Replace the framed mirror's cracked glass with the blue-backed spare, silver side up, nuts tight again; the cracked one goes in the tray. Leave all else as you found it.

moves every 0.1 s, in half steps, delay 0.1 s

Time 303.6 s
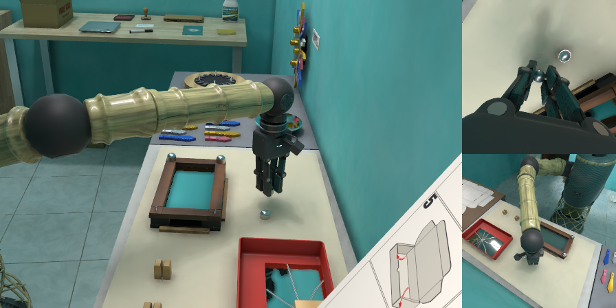C527 R528653517501600500420501440020e428590452

R425454443501434503500e460466396
R417474440501434503500e458476392
R415490439499434502500e457490394
R416500438499434502500e456500396
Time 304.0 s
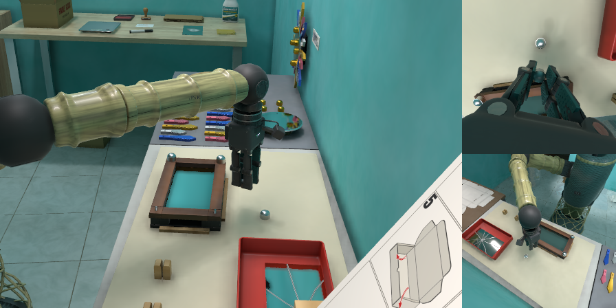C527 R511644505501600500459501409020e419582430

R420500440499434502500e456504403
R432500450499434502500e462508421
R448502462498438503500e473512444
R474502482498464503500
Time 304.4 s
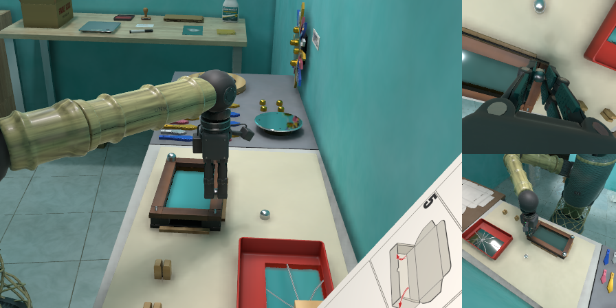C527 R495644492502600500509500400020e409583409

R491502495499488502500
R499500502
hold
hold
hold
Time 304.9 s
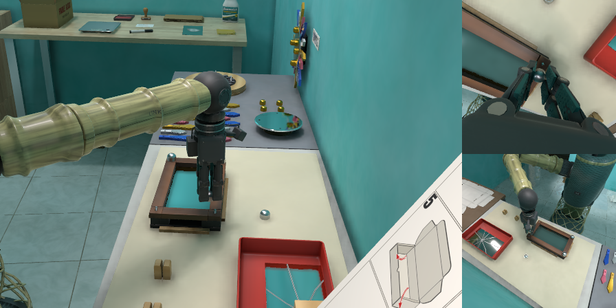C527 R493644491500600500519500402020e408584406

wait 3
R505500499500496500500
R511500497500492500500
R515510498500490500500
R513520498500490500500
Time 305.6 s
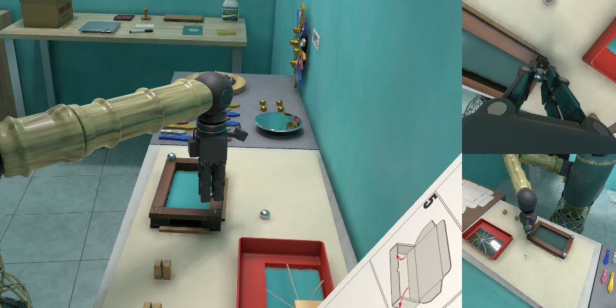C527 R495644490500600500522500402020e408584406

R507524500500494500500
R503520499
R500516500
R499512502
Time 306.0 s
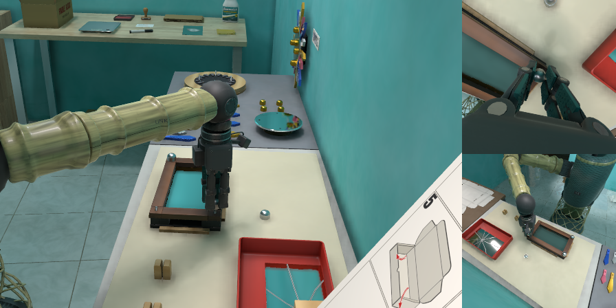C527 R497649490500600500527500404020e409586406

R499510502
R499508502
hold
R500500500
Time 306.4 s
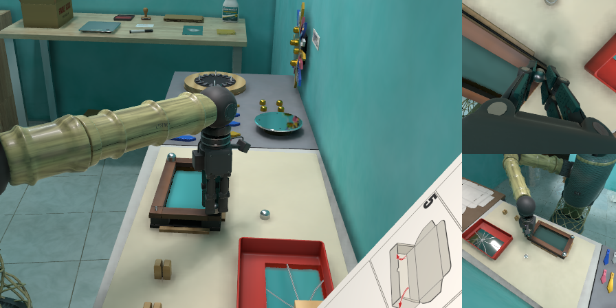C527 R497652490500600500527500404020e410587406

hold
hold
R500502500
R500504500500506500507
R500504500500544500500e499496502
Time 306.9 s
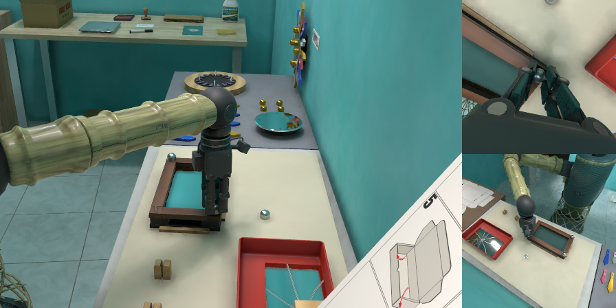C527 R497652490500600500526500404020e410587406

R500504500500584500500
R499504502500602500500e496482507
R499504502500606500500
R500504500502606501500e494476510
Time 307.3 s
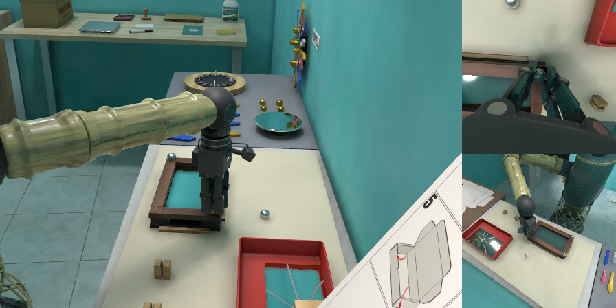C527 R497652490500600500466500406020e409585407

R500504500500606500500
R500504500500604500500e494476513
R500504500500604500500
R500504500500604500500e493472515
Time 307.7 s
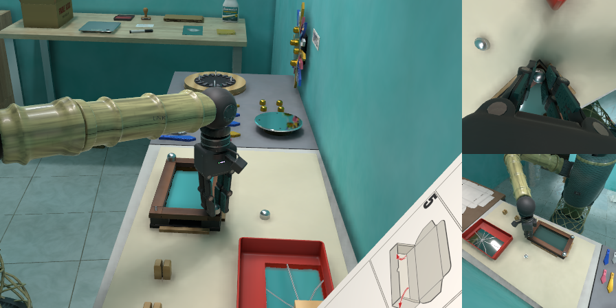C527 R497652490500600500408500460020e407579410

R499504502500604500500
R499504502502606501500e494472517
R499504502502604501500
R499504502500604500500e493468524
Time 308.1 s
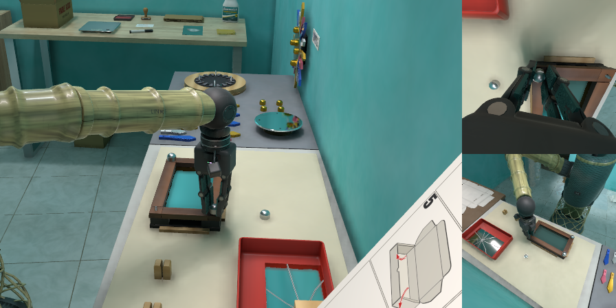C527 R497652490500600500404500528020e406572413

R499502502499606502500
R499502502502610501500e491464530
R499502502500610500500
R499502502500610500500e491464534
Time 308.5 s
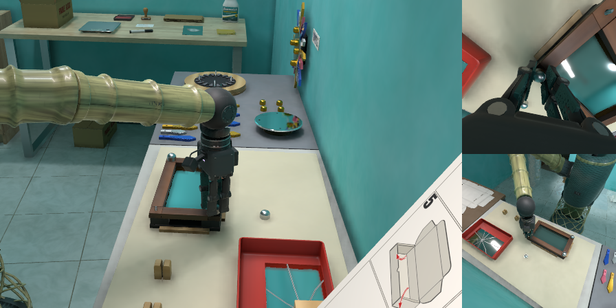C527 R497652490501600500464500593020e403564418

R499502502500608500500
R499502502502608501500e491464539
R499502502502610501500
R499502502500610500500e488462547
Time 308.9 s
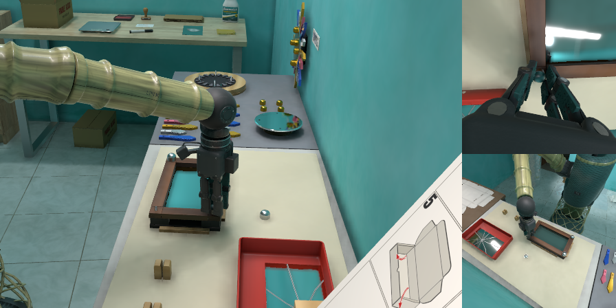C527 R497652490500600500546499589020e401556426

R499502502500608500500
R501502503502608501500
R501502503502610501500e489466561
R501502503500610500500e489468561
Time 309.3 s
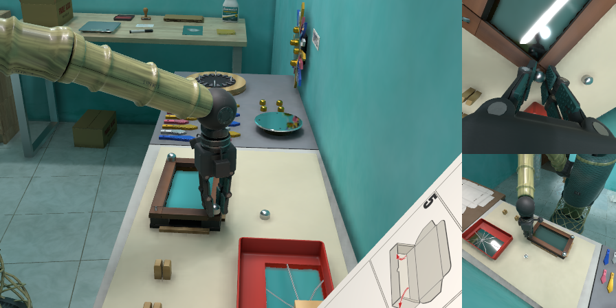C527 R497653490500600501597500526020e398547438

R499502502500610500500
R499502502500588500500e491476558
R501500503499544502500
hold
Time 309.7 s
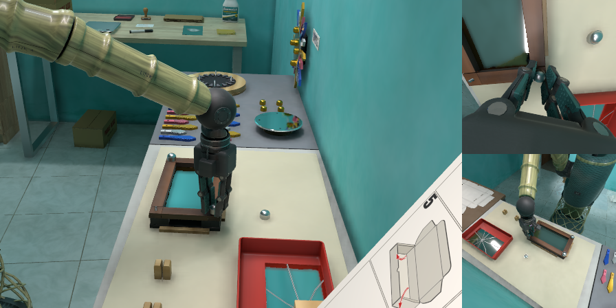C527 R497653490500600500590500457020e395541450

hold
R499500502500452500511
R499502502498406499500e511526439
R500502500501390498500
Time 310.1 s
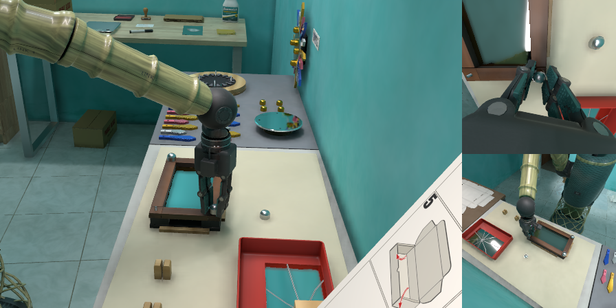C527 R496653490500600500598500478031e396542450

R501500498500390500500
R500498500500388500500e514538438
R499498502500390500500e516542439
R501500498498392499500
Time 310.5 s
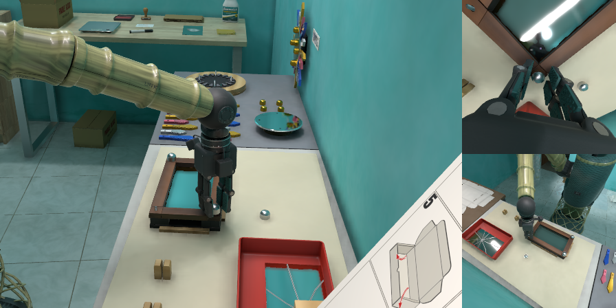C527 R497653490500600500587500550031e399549435

R500502500498392499500e515540453
R498500503500390500500
R500500500500390500500e514544457
R500500500500392500500
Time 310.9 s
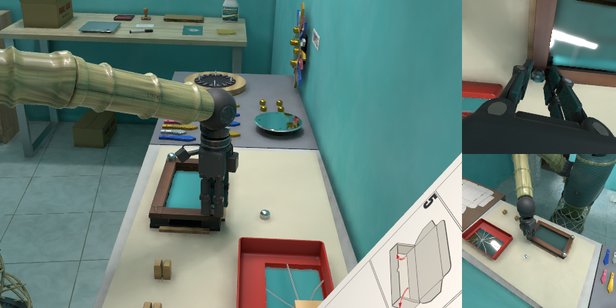C527 R497653490500600500511500599031e402558425

R499500502497390501500e514540466
R500500500498390499500
R500502500500392500500e509536473
R499502502500392500500
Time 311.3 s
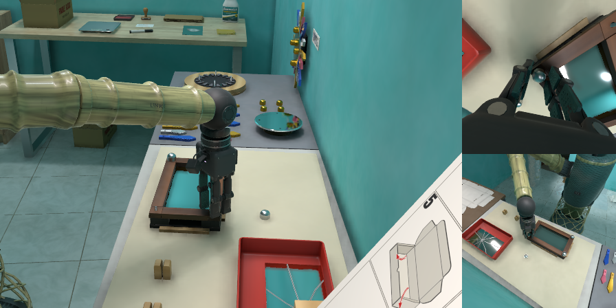C527 R497653490500600500434500575031e404566417

R499500502500394500500e511536478
R500498500498398499500
R500500500498396499500e509532482
R499500502500394500500
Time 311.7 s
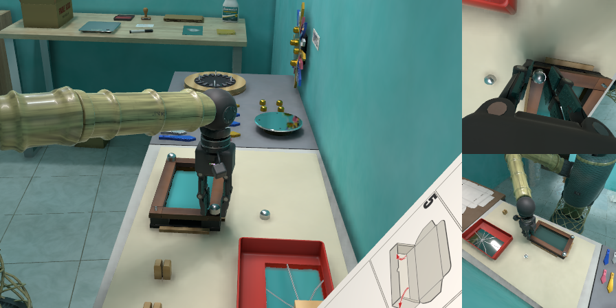C527 R497653490500600500400500504031e406574412

R500500500500396500500e509532485
R500500500498396499500
R499500502498396499500e509530489
R499500502498396499500
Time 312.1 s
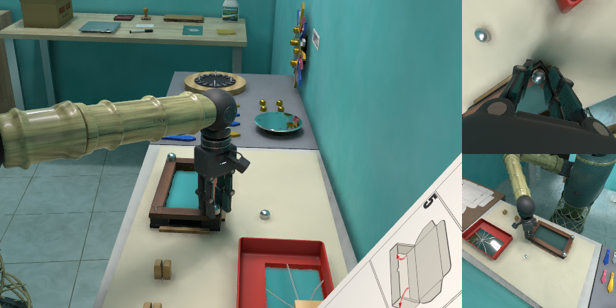C527 R497653490500600500428500431031e408580409

R500502500500398500500e507528488
R500500500499396502500
R500500500500394500500e508528491
R499500502498416499500
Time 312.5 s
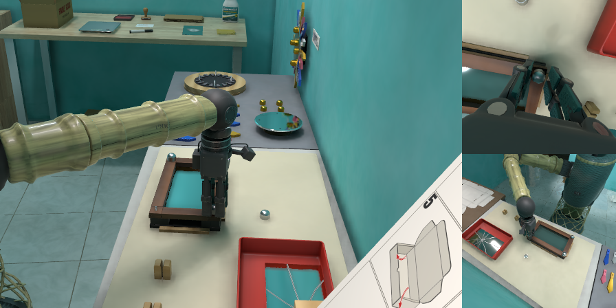C527 R497653490500600500498500400031e409586407

R500500500498456499500
R499498502500508500486
R499500502502562501500e498490503
R500500500502594501500
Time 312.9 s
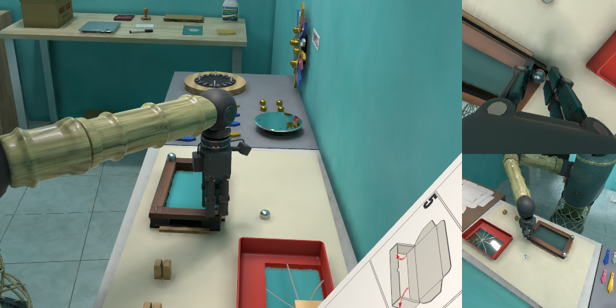C527 R497653490500600500515500401025e410588406

R500500500500604500500e495478509
R500500500500604500500
R500500500500604500500e494476510
R500500500500606500500
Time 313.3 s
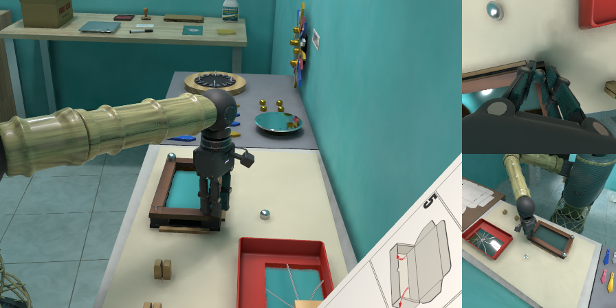C527 R497653490500600500441500419021e409583408

R500500500500606500500e493472512
R500500500500604500500
R500500500500604500500e492472514
R499500502500606500500
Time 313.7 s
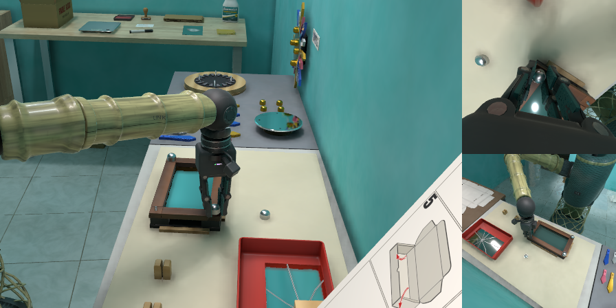C527 R497653490500600500401500485021e407577410

R500500500500606500500e491470518
R499500502500604500500
R500500500500604500500e492468521
R499500502500604500500
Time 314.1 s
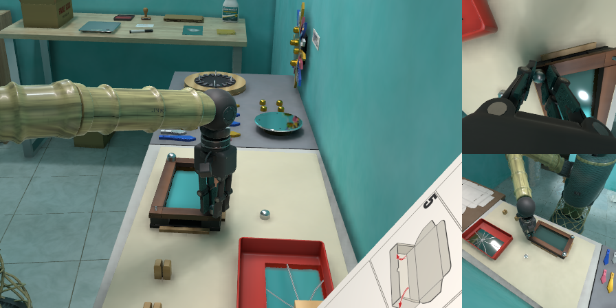C527 R497653490500600500421500561021e405570414

R500500500502606501500e490466524
R499498502502610501500
R499498502500610500500e489462530
R499498502500608500500
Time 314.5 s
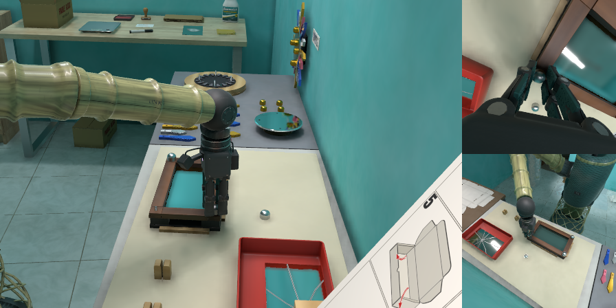C527 R497653490500600500481500598021e403562420

R499498502500610500500e488462539
R499498502500610500500
R499498502500610500500e485460547
R499498502500610500500
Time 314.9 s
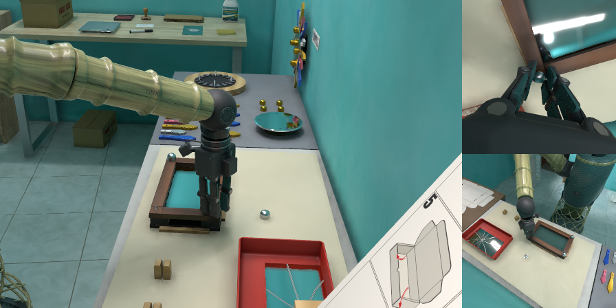C527 R497653490500600500568500573021e400554429

R499498502502608501500e487462553
R499498502500608500500
R499498502500608500500e486466562
R499498502500608500510
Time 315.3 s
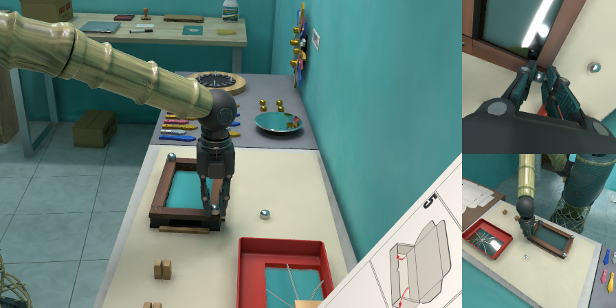C527 R497653490500600500600500499021e397546441

R499498502500542500500
R499498502498454499500e507514469
R501500498498404499500
R502502497499392502500e516538435
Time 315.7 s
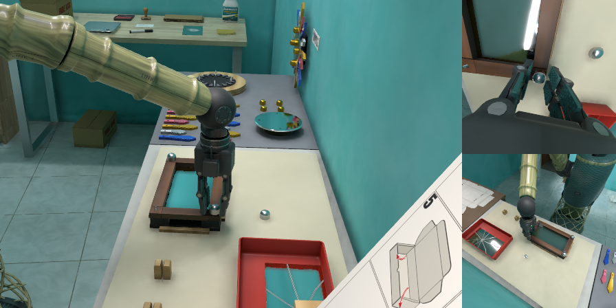C527 R496653490501600500600499492031e396543445

R501500503499388502500
R499500502500390500500e514540443
R498500499500390500500
R501500498500390500500e513540452
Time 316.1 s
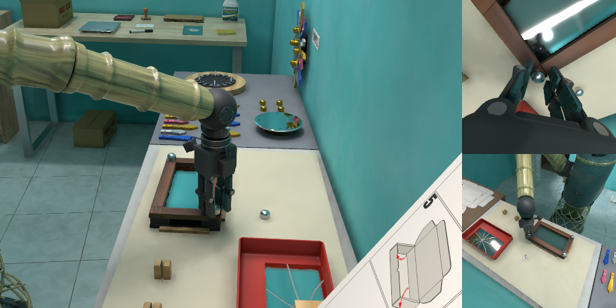C527 R497653490500600500579500562031e400551432

R502500501498392499500e514542454
R500500500498392499500
R500500500500390500500e511540462
R499500502500390500500
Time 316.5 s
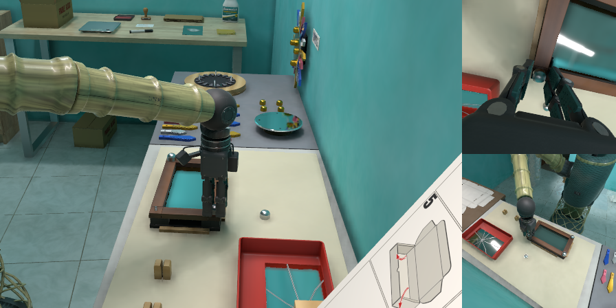C527 R497653490500600500496500600031e402560423

R498502499500394500500e511538470
R499500502498396499500
R499500502498396499500e511538474
R499500502500396500500
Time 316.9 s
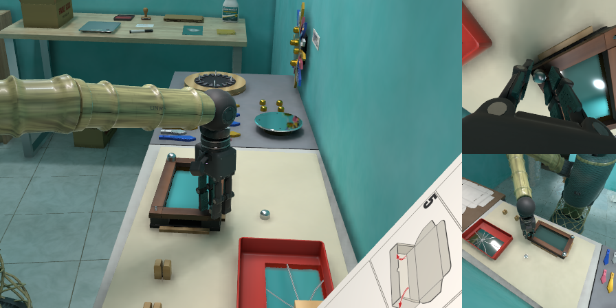C527 R497653490501600500425501566031e405568416

R500502500499394502500e510534480
R500500500498396499500
R499498502498396499500e508530484
R497498501500396500500
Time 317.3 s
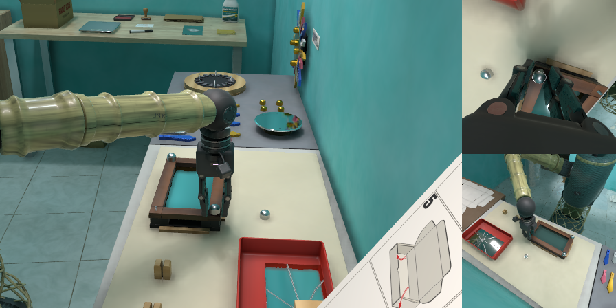C527 R497653490501600500400501492031e407575411

R500502500500396500500e508530486
R502502501498396499500e511530490
R502500501498394499500
R500500500499396502500e506528490
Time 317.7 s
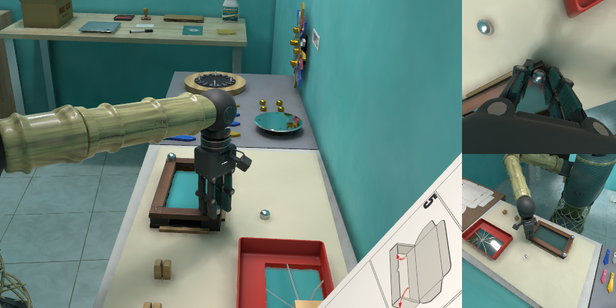C527 R497653490501600500437501423031e408582408

R498498499499398502500
R499500502500396500500e506526490
R499498502498404499500
R499500502500440500500
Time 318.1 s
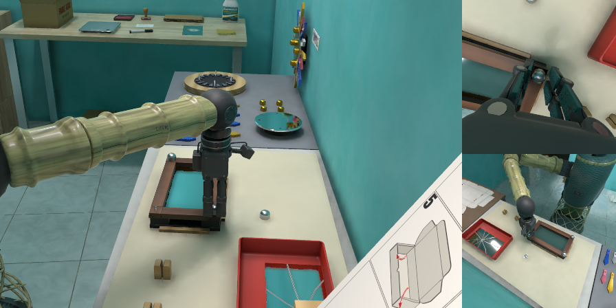C527 R497653490500600500510500401031e410588406

R499500502500480500500
R500500500
hold
R500500500500508500486
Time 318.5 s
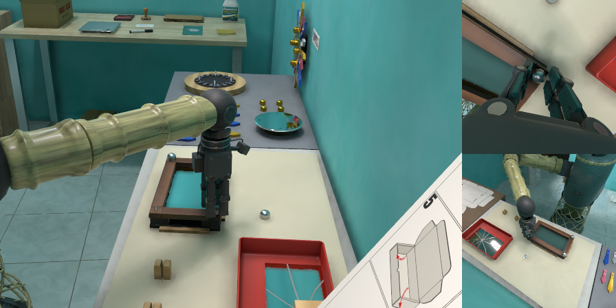C527 R496653490500600500527500404031e410589406

R500500500500544500500e499496502
R499500502500584500500
R499500502500602500500e496482507
R499500502500604500500
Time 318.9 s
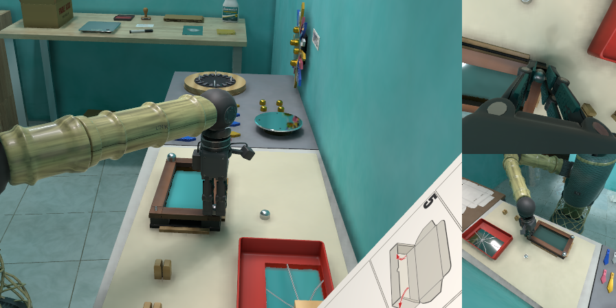C527 R497653490500600500484500401020e410587406

R500500500502604501500
R500500500503604499500e492474509
R499500502500604500500e494478510
R499498502500604500500
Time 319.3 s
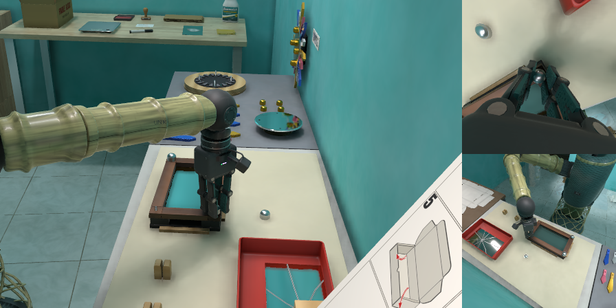C527 R497653490500600500418501442020e408582408

R499498502500604500500e493470515
R499498502500604500500
R499498502500604500500e492470516
R499498502500604500500
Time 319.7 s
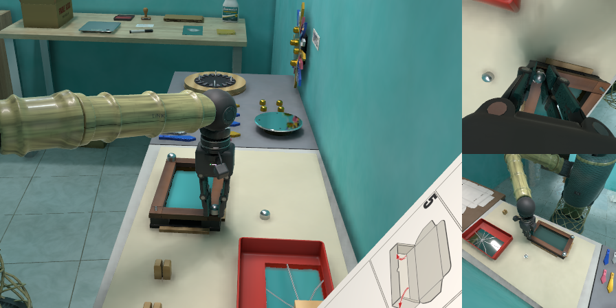C527 R497653490500600500400500508020e407575411

R499498502502604501500e492468521
R499498502502604501500e492470521
R499498502500606500500
R499498502500606500500e491464527
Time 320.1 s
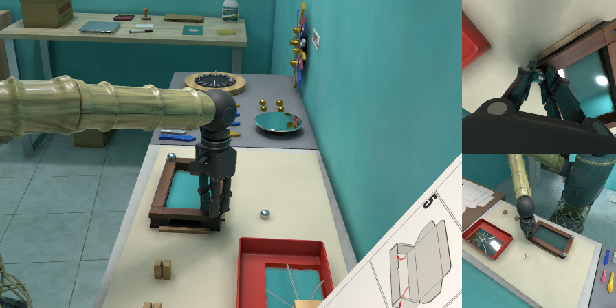C527 R497653490500600500436500577020e405568416

R499498502500608500500
R499498502502610501500e489464533
R499498502502608501500
R499498502500608500500e488462539
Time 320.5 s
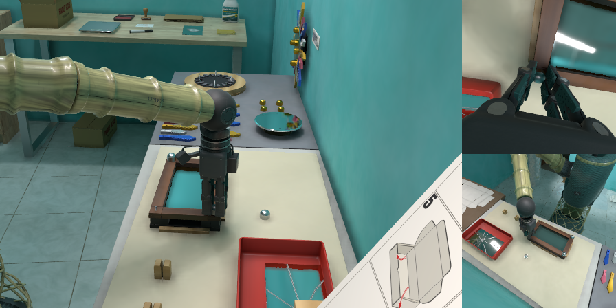C527 R496653490500600500523500597020e402560422

R499498502500610500500
R501498503500610500500e488462547
R501498503500610500500
R501498503502610501500e486462554
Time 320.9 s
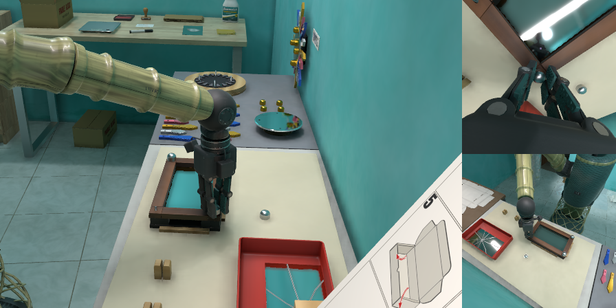C527 R496653490500600500583500556020e400552432

R499498502500610500500
R499498502500610500500e485466563
R499498502500574500511
R499498502500488500500
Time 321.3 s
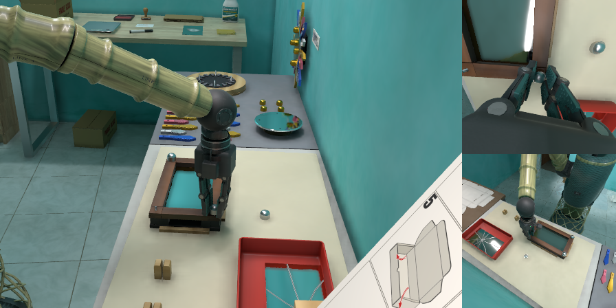C527 R496653490500600500595500469020e397544445

R499498502498418499500e511524451
R501500498498392499500
R501502498500390500500e516538439
R499500502499390502500e516542442
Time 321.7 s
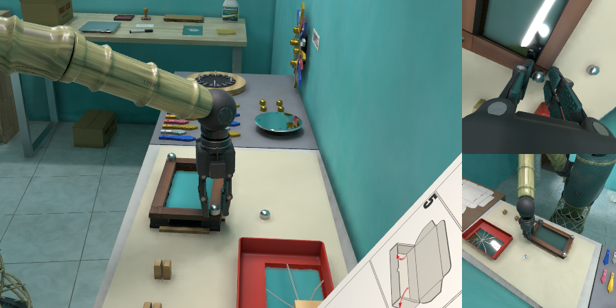C527 R497653490501600500597499526031e398547438

R500500500498390499500
R500500500500392500500e513540452
R499498502500392500500
R500502500500392500500e513542459
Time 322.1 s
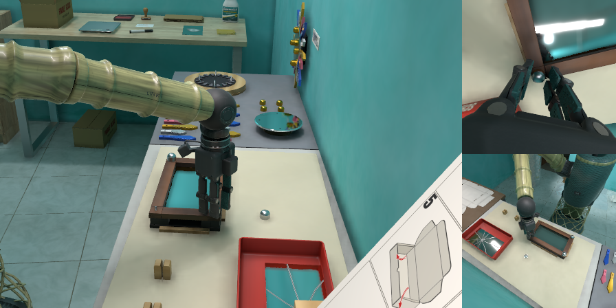C527 R496653490500600500545500589031e401556427

R500502500498390499500
R500500500498392499500e513540468
R499498502500392500500
R500500500500392500500e512538472
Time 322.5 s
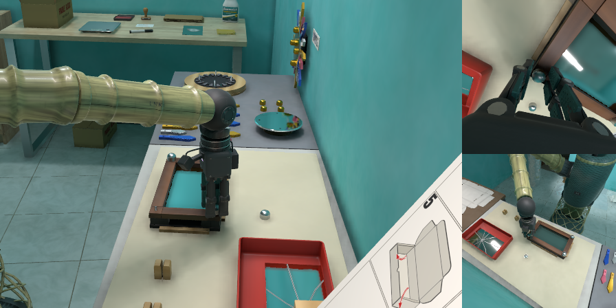C527 R496653490501600500464500593031e404564419

R500500500498396499500
R499500502498396499500e511536478
R499500502497396501500
R500502500499396502500e510534483
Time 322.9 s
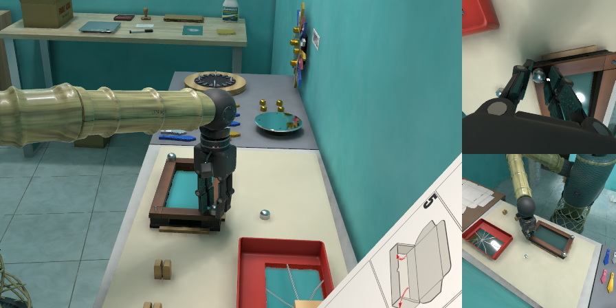C527 R496653490501600500408501539031e406572413

R501500503500394500500
R500500500500394500500e508532484
R500500500500396500500
R500500500500396500500e507530485
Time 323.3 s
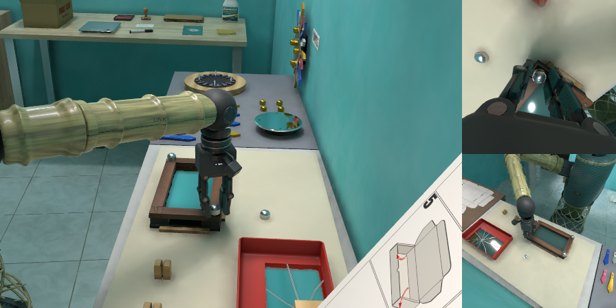C527 R497653490500600500404500471031e408579410

R499498502498396499500
R497500501498396499500e506526490
R500500500500396500500
R500500500500396500500e506528490
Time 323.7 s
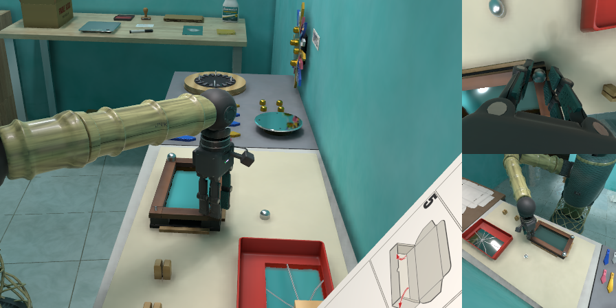C527 R496653490500600500463500407031e409585407

R499500502498396499500
R499500502500422500500
R500500500500466500486
R500500500500520500500e500498500
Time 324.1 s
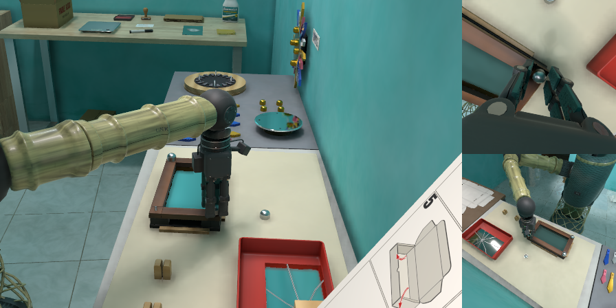C527 R496653490500600500526500404031e410589406

R500500500500570500500e498490503
R499498502500598500500
R499498502500604500500e495478509
R499498502500604500500
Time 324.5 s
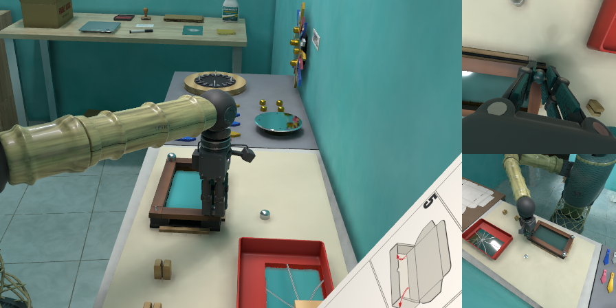C527 R497653490500600500473500404020e409587406

R499498502502604501500e495476509
R499498502502604501500
R499498502500606500500e493472512
R499498502500604500500
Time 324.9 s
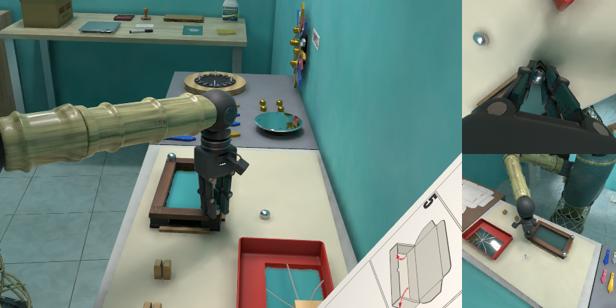C527 R497653490500600500412500452020e408581408

R499498502500604500500e493472515
R499498502500604500500
R499498502500604500500e492470516
R499498502500604500500
